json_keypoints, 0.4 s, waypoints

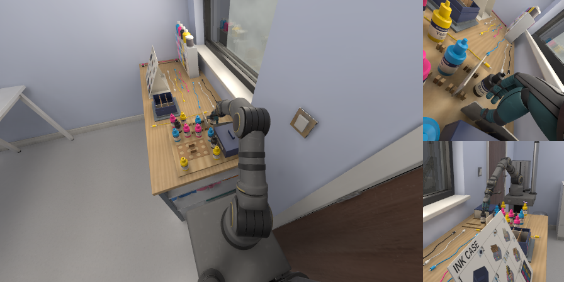R 631 -120 93, 1 0 -100, 98 -18 1, 19, tips 13 23 104, 20 55 106, 5 55 106. Base. Camera 12 133 710, 59 -21 -78, -33 -94 0
{"arm": {"points": [630.7, -119.2, 212.6, 612.1, -116.0, 92.4, 650.9, -123.1, 92.7], "thumb": [13.3, 22.9, 104.1], "index": [20.1, 54.8, 105.6], "middle": [5.3, 55.2, 105.7]}, "base": [0.0, 0.0, 0.000]}

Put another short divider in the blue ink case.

{"arm": {"points": [630.4, -119.6, 199.8, 616.5, -117.3, 79.7, 645.8, -122.7, 80.0], "thumb": [12.7, 27.5, 104.7], "index": [20.1, 48.8, 105.6], "middle": [5.3, 49.2, 105.7]}}
